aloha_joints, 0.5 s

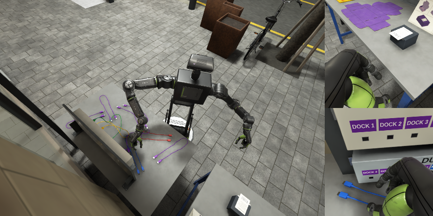R joints 99 67 -122 108 30 -49 139, 559 -347 145, 47 37 -80, 61 -79 -2, 18, tips 15 23 125, 15 69 125, 6 44 74, -10 40 66, -21 39 60. L joints -21 44 43 122 56 -71 51, 395 455 179, 39 -44 -81, -74 -67 1, 18, tips 15 -24 124, 15 -70 125, 6 -44 74, -9 -40 66, -21 -39 59. Torso joints 461. Base. Camera 947 -178 1310, -57 -3 -82, -16 98 8
[-0.359, 0.761, 0.747, 2.128, 0.976, -1.241, 0.894, 0.19, 0.015, -0.024, 0.124, 0.015, -0.070, 0.125, 0.006, -0.044, 0.074, -0.009, -0.040, 0.066, -0.021, -0.039, 0.059, 1.733, 1.174, -2.128, 1.893, 0.526, -0.849, 2.419, 0.19, 0.015, 0.023, 0.125, 0.015, 0.069, 0.125, 0.006, 0.044, 0.074, -0.010, 0.040, 0.066, -0.021, 0.039, 0.060, 0.461, 0.000, 0.000, 0.000]

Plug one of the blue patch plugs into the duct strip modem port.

[-0.358, 0.759, 0.751, 2.130, 0.978, -1.245, 0.893, 0.19, 0.015, -0.024, 0.124, 0.015, -0.071, 0.125, 0.006, -0.044, 0.074, -0.010, -0.040, 0.065, -0.021, -0.040, 0.059, 1.425, 0.728, -1.949, 1.485, 0.502, -1.077, 2.712, 0.19, 0.015, 0.023, 0.124, 0.015, 0.070, 0.125, 0.006, 0.044, 0.073, -0.010, 0.040, 0.066, -0.021, 0.039, 0.059, 0.460, 0.000, 0.000, 0.000]
